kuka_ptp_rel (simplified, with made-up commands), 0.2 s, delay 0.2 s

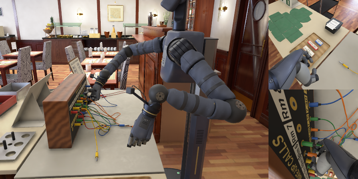R joints 75 35 -106 93 -124 23 24, 604 -17 182, 59 80 -12, -6 -11 -99, 1, tips 15 35 105, 19 57 107, 7 45 62, -10 43 55, -22 42 51. L joints -43 36 46 133 50 -82 81, 298 445 190, 27 -50 -82, -31 -85 42, 11, tips 18 -29 107, 18 -66 107, 6 -43 74, -10 -41 66, -21 -39 60. Torso joints 789. Camera 294 1161 635, -1 -95 -31, -100 0 1

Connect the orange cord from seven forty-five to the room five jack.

R: PTP_REL {A1 1.46, A2 -0.10, A3 -1.50, A4 0.01, A5 0.86, A6 -0.76, A7 0.33}
R: GRIP(0.0)
L: PTP_REL {A1 -0.12, A2 -0.17, A3 0.03, A4 0.07, A5 -0.06, A6 0.11, A7 -0.09}
L: GRIP(11.0)
